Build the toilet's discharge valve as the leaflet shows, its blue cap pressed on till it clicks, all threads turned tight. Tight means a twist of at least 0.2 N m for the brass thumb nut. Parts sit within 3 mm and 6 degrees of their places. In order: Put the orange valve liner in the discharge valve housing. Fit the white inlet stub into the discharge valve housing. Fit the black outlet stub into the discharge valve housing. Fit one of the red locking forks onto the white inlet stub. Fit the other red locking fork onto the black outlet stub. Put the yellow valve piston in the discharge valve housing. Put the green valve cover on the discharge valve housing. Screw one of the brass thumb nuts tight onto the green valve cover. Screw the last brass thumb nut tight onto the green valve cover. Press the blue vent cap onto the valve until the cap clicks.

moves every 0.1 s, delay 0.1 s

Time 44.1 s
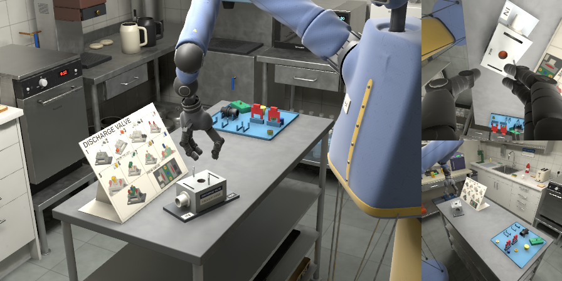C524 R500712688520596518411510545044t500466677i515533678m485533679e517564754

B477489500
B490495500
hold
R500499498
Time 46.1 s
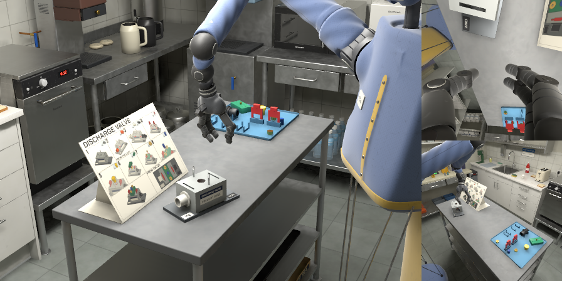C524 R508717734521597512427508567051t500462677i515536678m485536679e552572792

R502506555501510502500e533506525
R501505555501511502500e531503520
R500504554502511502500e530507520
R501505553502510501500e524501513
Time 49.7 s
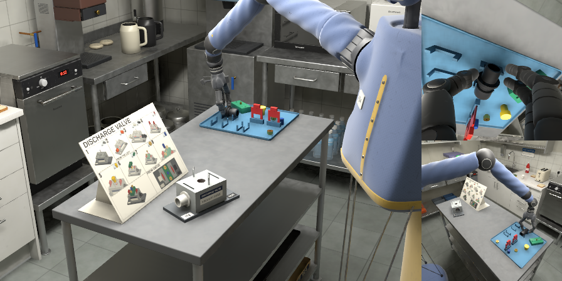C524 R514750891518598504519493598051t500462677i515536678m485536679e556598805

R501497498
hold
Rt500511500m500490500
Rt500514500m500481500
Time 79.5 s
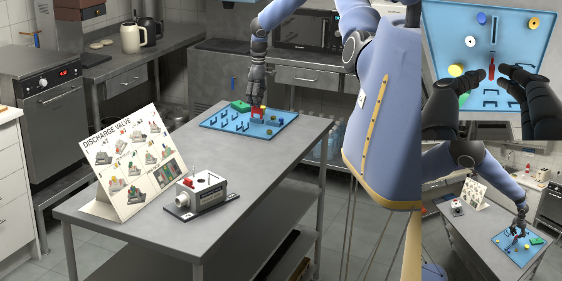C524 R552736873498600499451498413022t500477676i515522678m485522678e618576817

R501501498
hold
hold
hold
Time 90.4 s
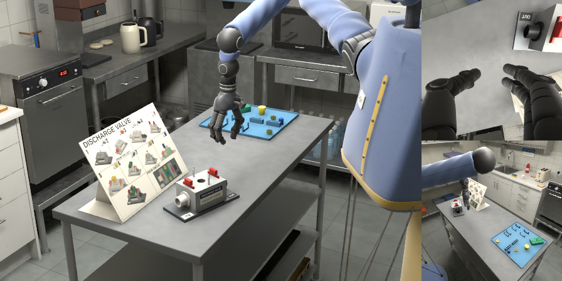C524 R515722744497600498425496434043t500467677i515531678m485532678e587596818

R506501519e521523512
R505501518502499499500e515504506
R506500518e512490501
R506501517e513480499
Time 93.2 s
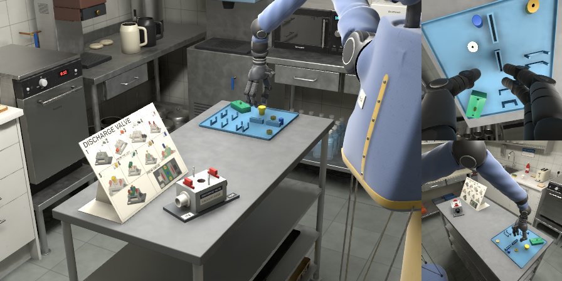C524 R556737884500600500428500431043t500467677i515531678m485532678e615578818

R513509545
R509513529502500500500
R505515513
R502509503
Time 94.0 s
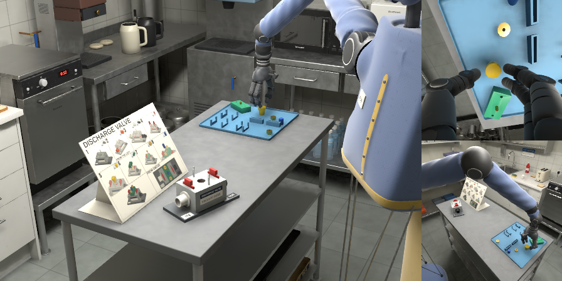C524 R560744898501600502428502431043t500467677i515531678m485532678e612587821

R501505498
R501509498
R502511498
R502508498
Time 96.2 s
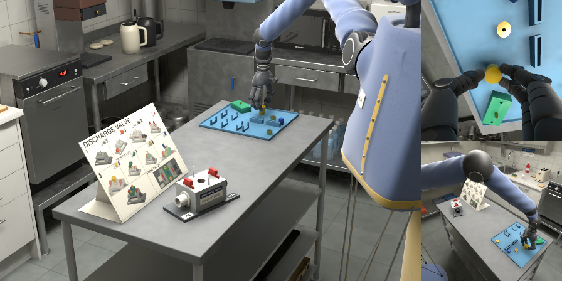C524 R559747896501600502428502431026t500475676i515524678m485525678e613586820

R489477458
R487478452e503481493
R486479451499501500500t500509497i500494498m500492498e502483493
R486480450t500510497i500493498m500491498e503484493
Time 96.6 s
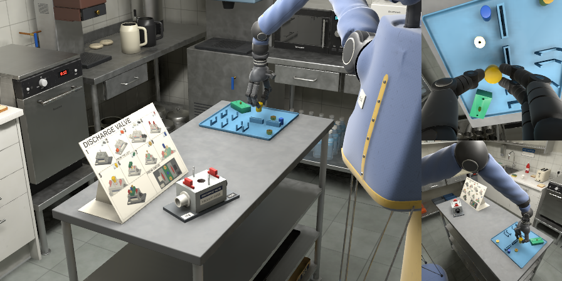C524 R554737878500600503428502431026t500475676i515524678m485525678e616575816

R486479450t500511496i500492497m500490497
R486478450
R487479449
R486480449i500493498
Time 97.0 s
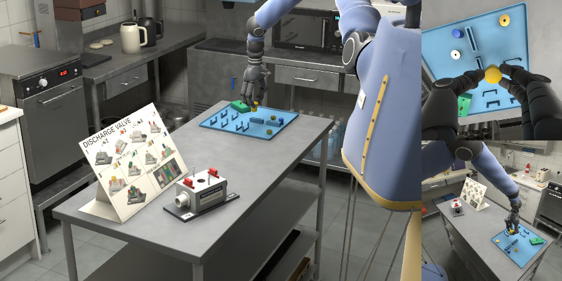C524 R547729857500600503427502431026t500476676i515523677m485524678e619566812

R486482449t500509497i500494498m500492497
R486485449t500510496i500493498m500491497
R486487449499501500500t500511496m500490497
R486490448t500509497i500494499m500491498
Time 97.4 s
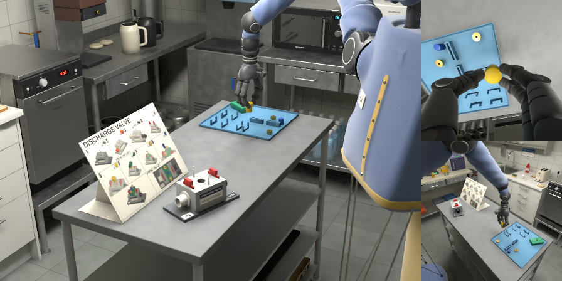C524 R540723836500600502427502431026t500476676i515523677m485525678e620562810

R486492447t500510497i500493498m500491497e491503501
R486494446t500509497i500494498e488505502
R486495447t500508498m500492498
R486497446t500507498i500495499m500493498
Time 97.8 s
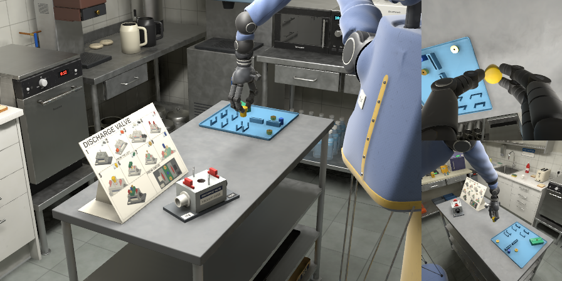C524 R532720813500600502427502432026t500476676i515523678m485524678e616563810

R486497447t500508498
R486497447499501500500
R487498447e479519506
R486498447i500495498e476520506
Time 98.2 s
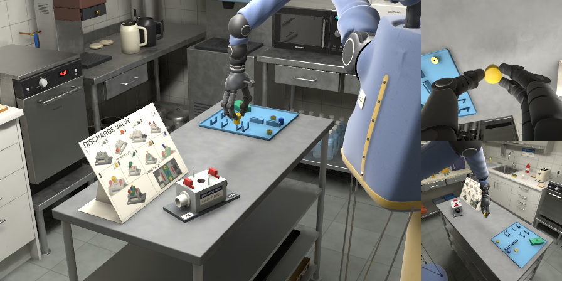C524 R524719791500600502426501433026t500475677i515523678m485525678e609569813

R486497447e474523506
R487497449e474525506
R488497453e474524504
R489498459e477529506
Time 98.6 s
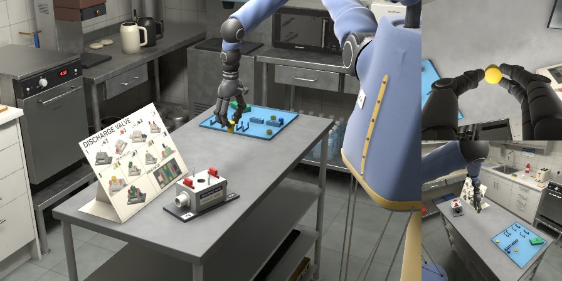C524 R517719769500600502426501433026t500475677i515523678m485525678e597578815

R491498464e478527504
R492498469
R492497469500501500500e475508495
R492497469e475504493
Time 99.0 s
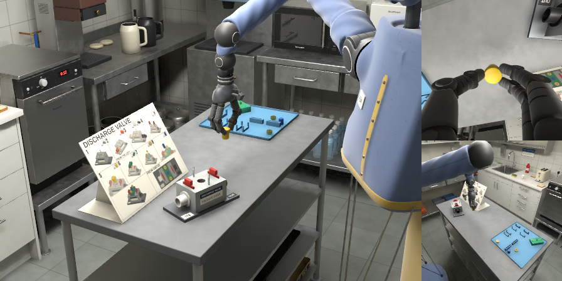C524 R513719754500600501426501433026t500475677i515523678m485525678e585584814

R492498469
R492498468t500509497m500492498
R490497462t500510496i500494498m500491497
R489496457t500511496i500493498m500490497
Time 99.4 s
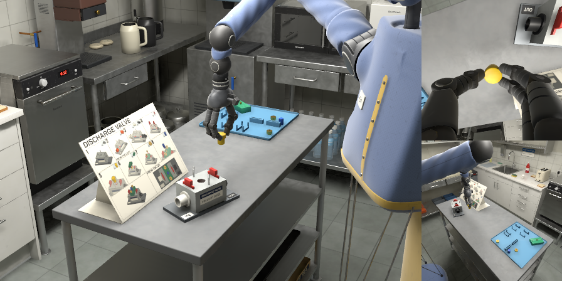C524 R508719740500600502426502433026t500475676i515523678m485525678e570578805

R487496453
R486497449
R486497448499501501500
R486497447
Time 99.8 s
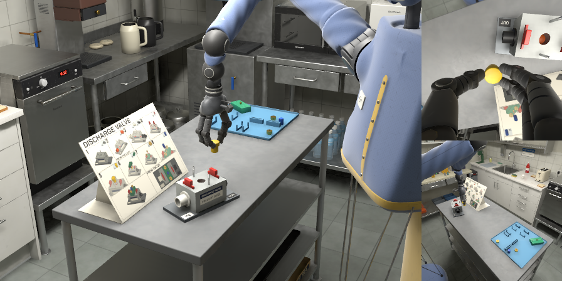C524 R501718720500600502426501433026t500476676i515523678m485525678e550568788

R486497448
R486498448
R487502452
R489509459
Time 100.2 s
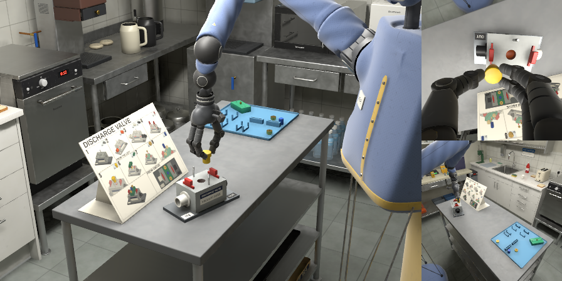C524 R494718697500600502425501434026t500476676i515523678m485525678e532563769

R493515474
R497518491499501500500
R500513500
R501504501
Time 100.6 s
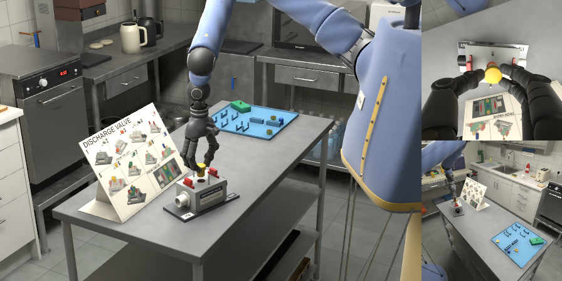C524 R491726688500600501425501434026t500476676i515523678m485525678e524567762

hold
hold
R502503499500499501500e498507503
R502509500501499501500e494510501
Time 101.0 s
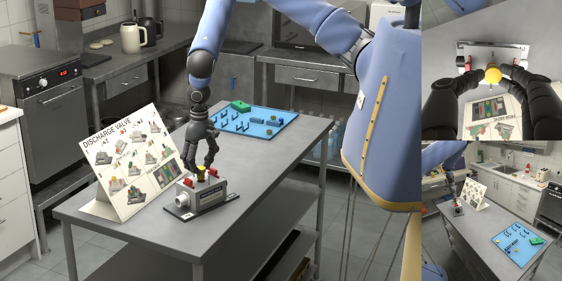C524 R491726688500600501425500434026t500476676i515523678m485525678e524568762

R502511501e493512499
R501511500
R502511499
R502510499
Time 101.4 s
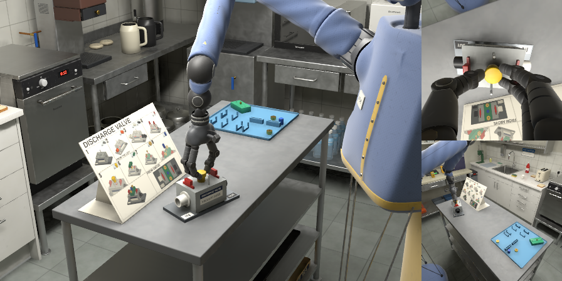C524 R491732689499600502425501434026t500476676i515523678m485525678e521571762

R501505499
hold
hold
Rt500508498i500494499m500492498
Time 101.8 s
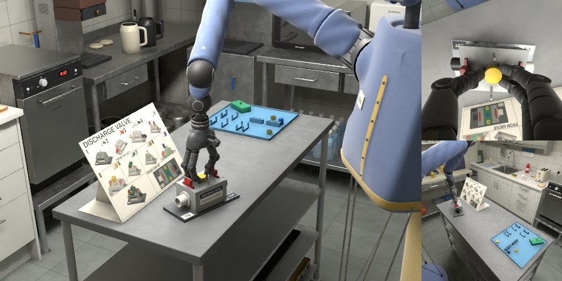C524 R491734689499600502425500434026t500476676i515523678m485525678e520572761

R501498499t500503499i500498499m500497499
Rt500499500i500501500m500501500
Rt500498500i500502500m500502500
R502498499i500502500m500502500
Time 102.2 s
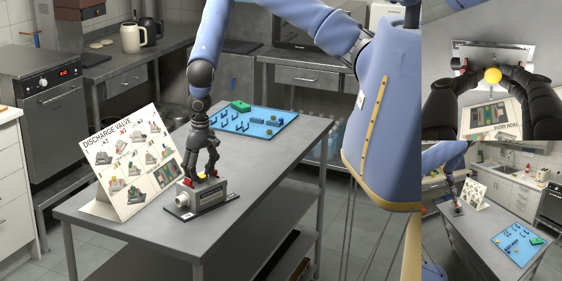C524 R491734689499600502425500434029t500474677i515525678m485525678e520572761

hold
hold
R501497499
R501488501t500491500i500509500m500510500
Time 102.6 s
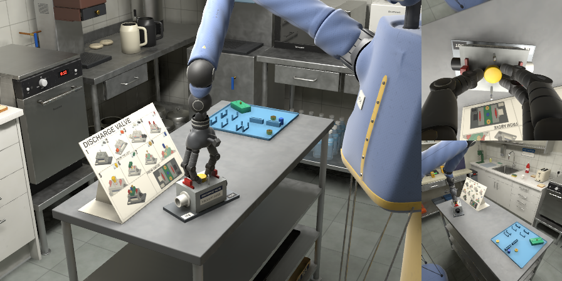C524 R491733689499600502425500434031t500473677i515526678m485527678e521572761

R502477506t500482500i500518500m500518500
R505469518500497500500t500475500i500525500m500524500
R507467531500493500500t500473500i500528500m500526500
R508469539500491500500t500472500i500528500m500527500
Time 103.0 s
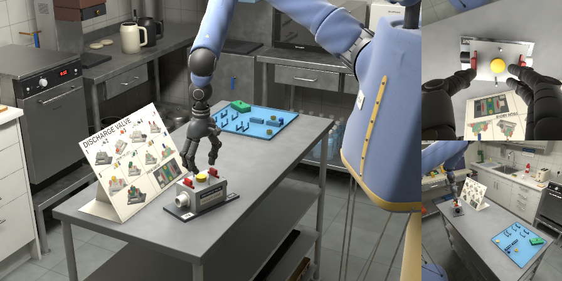C524 R492724694499600501427500431069t500453677i515545678m485545679e527567766

R507471544501491500500
R508476547501491499500
R508482549501491499500
R509490551501491500500
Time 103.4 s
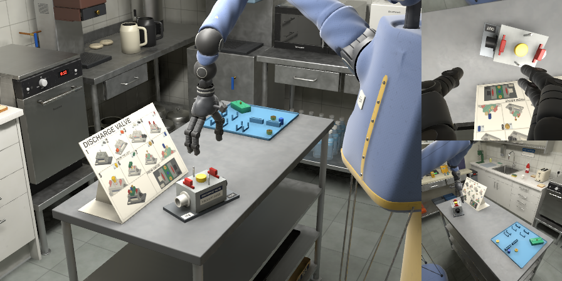C524 R496713714499600501437500422115t500430677i515568678m485568679e547564783

R510496553501490500500
R510501554501490500500e542525539
R509504553501491500500
R509507552501491500500
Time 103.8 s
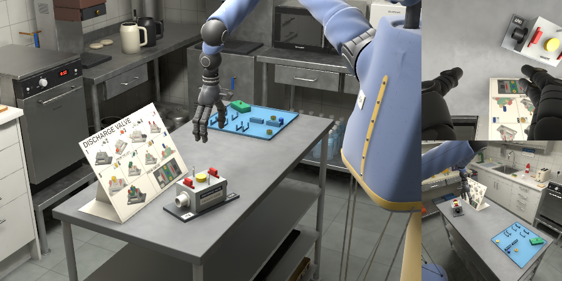C524 R500712737499600500449499414116t500430677i515568678m485568679e567571801

R508507551502491500500
R508508549502492500500e531514518
R509508548502492500500e526496508
R509507550502492500500e526492506
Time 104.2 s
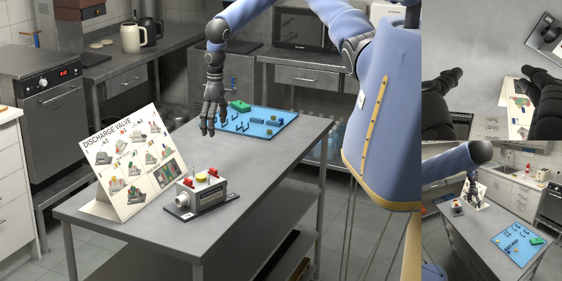C524 R505717761499600500462499407116t500430677i515568678m485568678e587580813

R509506552501491500500e527496507
R510508553501491500500e524498506
R510508554501491500500e519494502
R509508553501492500500
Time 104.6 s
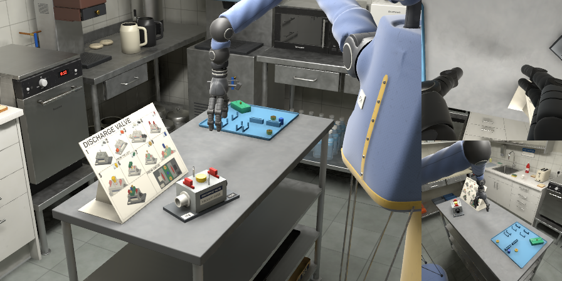C524 R509720784500600500475500403116t500430677i515568678m485568678e598577815

R509507553501492500500
R509506553502491500500
R510507552501491501500
R510508553501491501500
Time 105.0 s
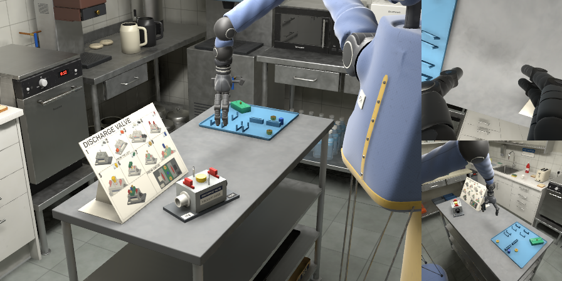C524 R514724807500600500488500401116t500430677i515568678m485568678e604574814

R510507554501491500500e500498499
R509507553501491500500e496500499
R509507551501491500500
R509508551501492501500
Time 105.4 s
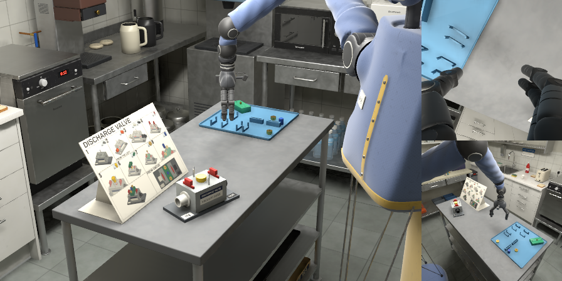C524 R518728831500600500502500400116t500430677i515568678m485568678e604572814

R510508553501492501500
R510508552501491500500
R510507553501491500500
R509507553502491501500
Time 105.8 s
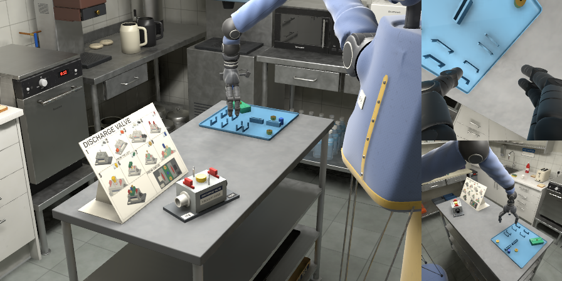C524 R523732854501600500515500401116t500430677i515568678m485568678e602576815

R509507552502491501500
R510507551501491500500
R510508552501491500500
R510508553501491501500
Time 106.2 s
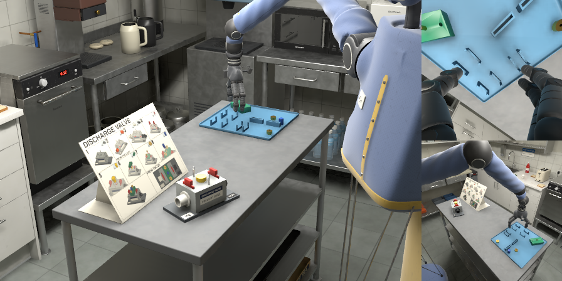C524 R527736877501600500529500404116t500430677i515568678m485568678e598582817

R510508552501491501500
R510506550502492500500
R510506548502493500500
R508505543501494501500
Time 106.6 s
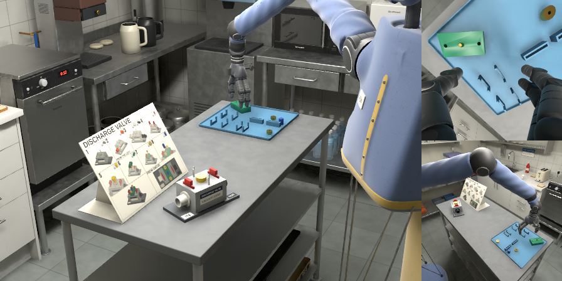C524 R531739899501600501541500409116t500430677i515568678m485568678e592593819

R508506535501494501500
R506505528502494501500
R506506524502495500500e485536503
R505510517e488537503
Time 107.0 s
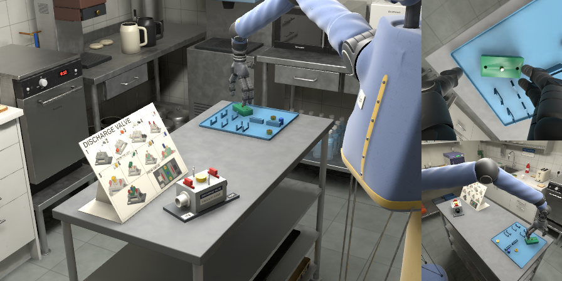C524 R533742914501600501549501413116t500430677i515568678m485568678e587604820

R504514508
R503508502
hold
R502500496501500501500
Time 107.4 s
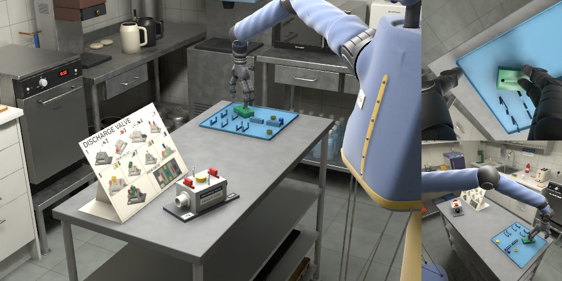C524 R535747917501600501549500413117t500430677i515568678m485570678e586611821

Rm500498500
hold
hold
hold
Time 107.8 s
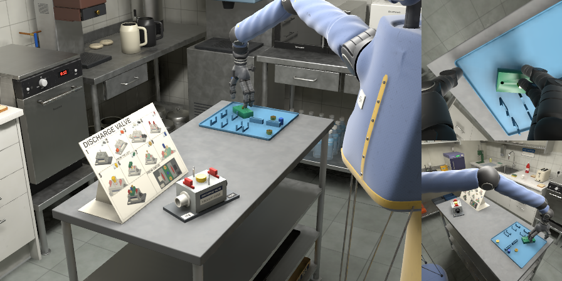C524 R534747917501600501549501413116t500430677i515568678m485568678e586611821

hold
hold
R503495489
R503494482e501491499
R503493477m500501500e500484497
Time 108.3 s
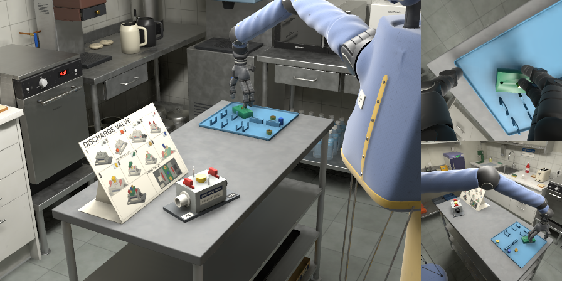C524 R534747915500600502549501413116t500430677i515568678m485568678e588607821

R505494471e500480496
R507495467500501500500e500478495
R507497470e499486497
R506500477
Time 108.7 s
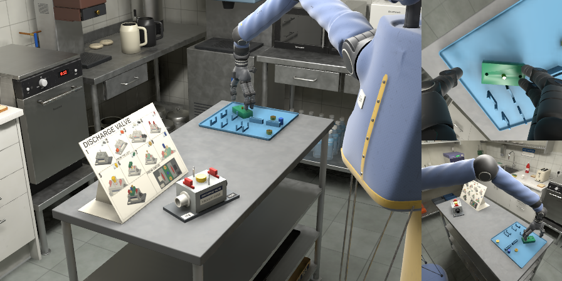C524 R535745903500600502548502412116t500430677i515568678m485569678e590593819

R504500487
R503499494
hold
hold
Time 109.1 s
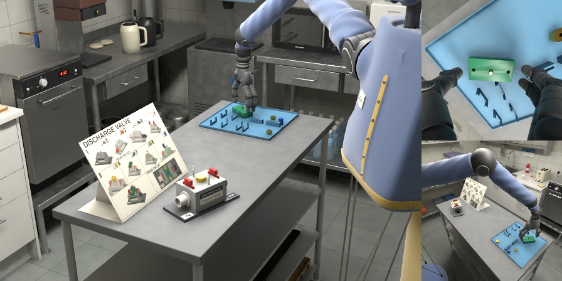C524 R537746898500600502548502412116t500430677i515568678m485569678e591591818

hold
hold
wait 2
R501497498
hold
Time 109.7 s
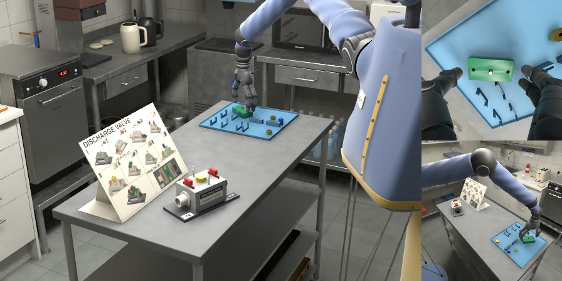C524 R536746898500600502548501412116t500430677i515568678m485569678e591591818

hold
hold
R501506500500501500500
R500513501
R501515501
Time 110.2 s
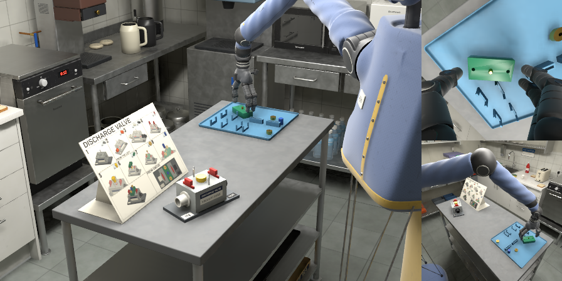C524 R536747898500600502548501412116t500430677i515568678m485569678e591592818

R501512500
R501505498500500500500
R502500498
hold
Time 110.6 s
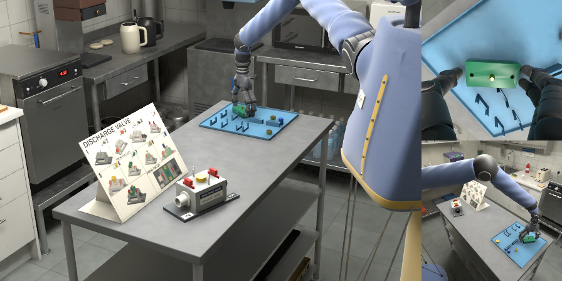C524 R536753899501600501547501412116t500430677i515568678m485569678e590598820

hold
Rt500504500i500496500m500496500
Rt500512500i500488500m500488500
Rm500488500
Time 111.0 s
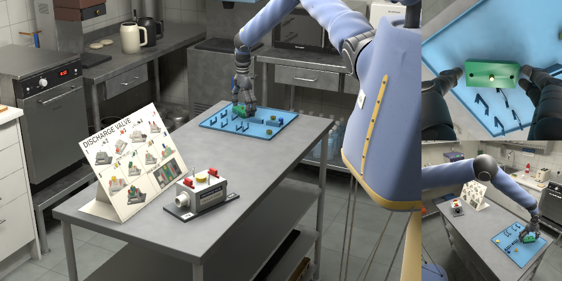C524 R536753899501600501547501412113t500432677i515567678m485567678e590598820

R501498498t500509500i500495500m500495500
Rt500498500i500498500m500498500
Rt500506500i500492500m500492500
Rt500514500i500485500m500485500
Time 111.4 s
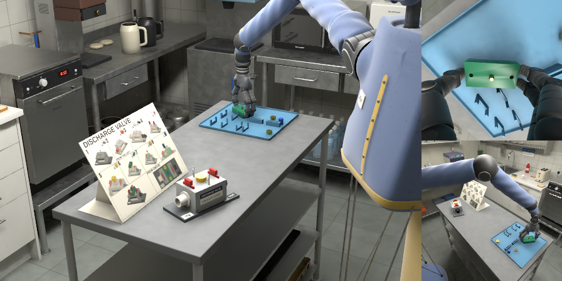C524 R536753899501600501547501412101t500436677i515560678m485560678e590598820

Rt500519500i500485500m500485500
R501496499t500523499i500482499m500482499
R501485499
R501474495i500482499
R498468481500499500500
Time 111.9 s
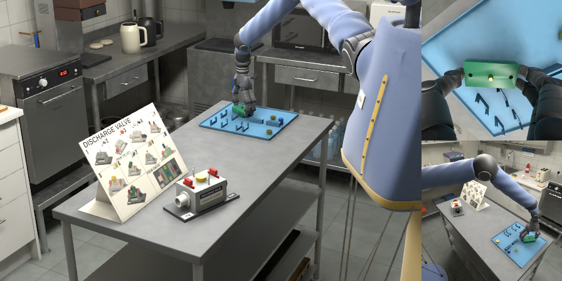C524 R536749899500600501547501412098t500437677i515558678m485558678e591593819

R495469464500498500500
R492476452500498500500
R492484446500498499500
R491490444499498499500
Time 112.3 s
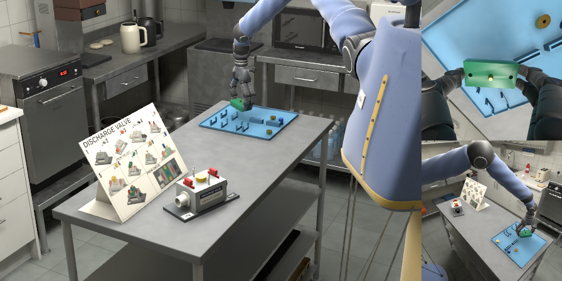C524 R533739883500600502549502413098t500437677i515558678m485558678e593578814

R491492444499498500500
R491492444499498500500e498486493
R491490444e496488493
R491490443499499500500e497490494
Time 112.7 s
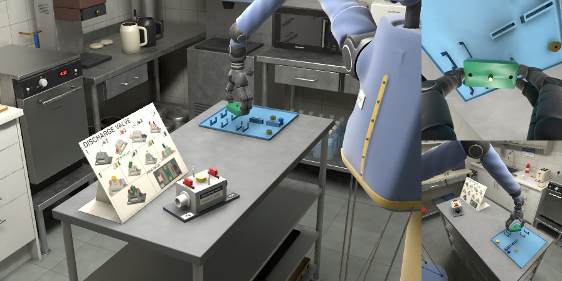C524 R527736860500600502552502414098t500437677i515558678m485558678e594568810

R491491443499498500500
R492491444499498500500
R492491445499498500500
R491491445499498500500
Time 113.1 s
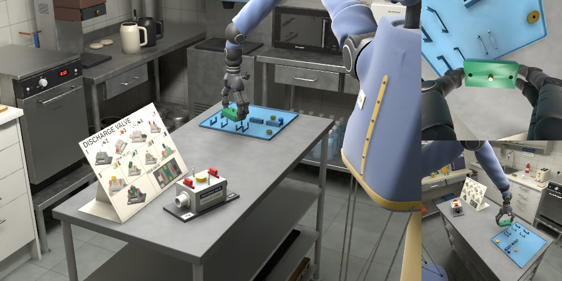C524 R523733836500600502553502415098t500437677i515558678m485558678e594563807

R491491444e491497496
R491491444499499500500
R492491443499498500500
R492491444499498500500
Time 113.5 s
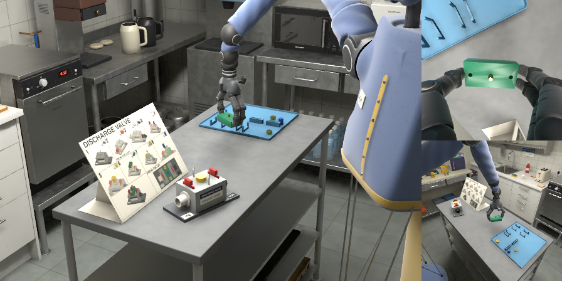C524 R517730812500600502555502417098t500437677i515558678m485558678e591560804

R491490444499498500500e486502496
R491491445e483502495
R491491445499498500500e482503495
R491491443e480504494
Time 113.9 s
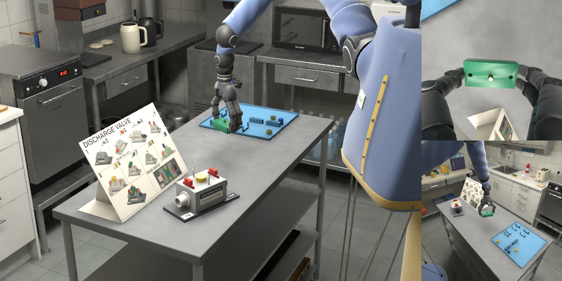C524 R513727791500600502557501418098t500437677i515558678m485558678e587559802

R492491444500498500500e478503492
R492491444e475502490
R492491444499498500500e473501488
R491491445e471499484
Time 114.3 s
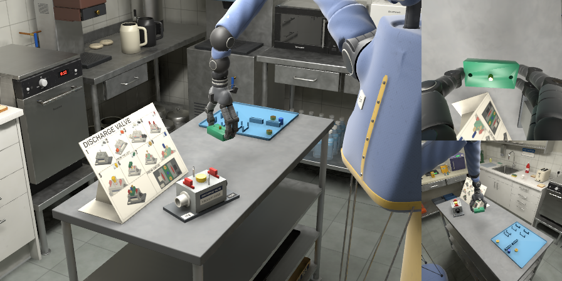C524 R507724764500600502559502420098t500437677i515558678m485558678e573558796

R491491444499499500500
R492491444499498500500
R491491444
R491491445499498500500
